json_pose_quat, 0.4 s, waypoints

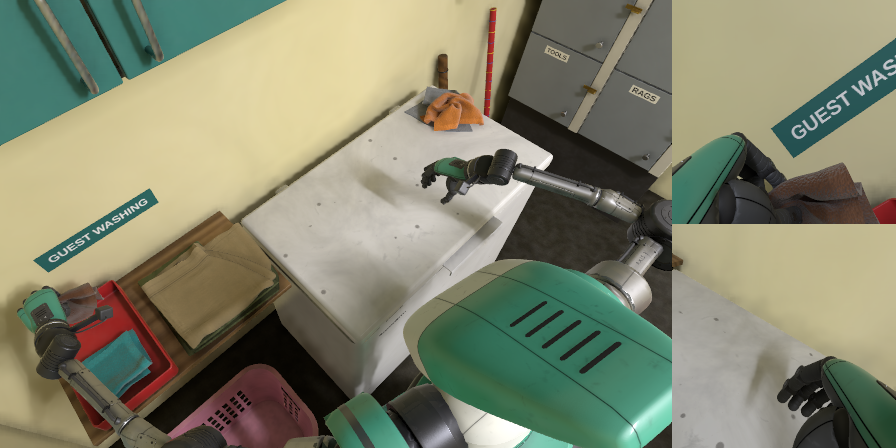R 495 -303 1001, 11 14 -98, 99 12 12, 49, tips 14 15 124, 21 79 125, 4 79 125, -13 80 122, -28 82 110. L 696 619 1024, 55 7 -83, -81 -17 -56, 2, tips 15 -34 125, 16 -58 127, 6 -44 68, -10 -41 60, -21 -41 55. Base. Camera 5 263 1906, 50 -26 -83, -52 -85 -4
{"right": {"position": [0.495, -0.303, 1.001], "rotation": [0.007, -0.658, -0.748, -0.089], "gripper": 0.049, "thumb": [0.014, 0.015, 0.124], "index": [0.021, 0.079, 0.125], "middle": [0.004, 0.079, 0.125], "ring": [-0.013, 0.080, 0.122], "little": [-0.028, 0.082, 0.110]}, "left": {"position": [0.696, 0.619, 1.024], "rotation": [0.211, -0.736, 0.610, -0.201], "gripper": 0.002, "thumb": [0.015, -0.034, 0.125], "index": [0.016, -0.058, 0.127], "middle": [0.006, -0.044, 0.068], "ring": [-0.010, -0.041, 0.060], "little": [-0.021, -0.041, 0.055]}, "base": [0.000, 0.000, 0.000]}

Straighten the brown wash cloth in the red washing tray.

{"right": {"position": [0.495, -0.302, 1.001], "thumb": [0.015, 0.015, 0.124], "little": [-0.028, 0.081, 0.109]}, "left": {"position": [0.713, 0.620, 1.000], "rotation": [0.230, -0.735, 0.602, -0.211], "gripper": 0.000, "thumb": [0.015, -0.041, 0.123], "index": [0.017, -0.051, 0.125], "middle": [0.006, -0.044, 0.070], "ring": [-0.010, -0.041, 0.061], "little": [-0.021, -0.040, 0.055]}}
